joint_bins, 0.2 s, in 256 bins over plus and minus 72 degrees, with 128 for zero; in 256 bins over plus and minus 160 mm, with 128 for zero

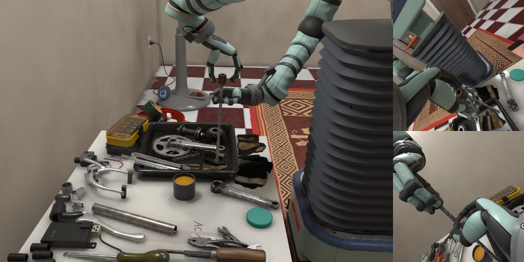R joints 32 12 -57 70 62 41 30, 492 80 605, 37 93 0, 93 -37 0, 0, tips 15 30 90, 16 44 92, 5 38 53. L joints 87 33 -83 70 148 -105 -84, 482 71 667, 0 1 -100, 98 21 0, 37, tips 13 -14 104, 18 -64 105, 4 -65 106. Torso joints 117. Camera 483 937 969, 7 -88 -46, -100 -8 0

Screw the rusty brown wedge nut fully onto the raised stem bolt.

128 128 128 128 128 128 128 1 128 128 128 128 128 128 128 128 128 121 140 133 141 117 157 148 118 128 128 128 128 128 128 128 128 128 128
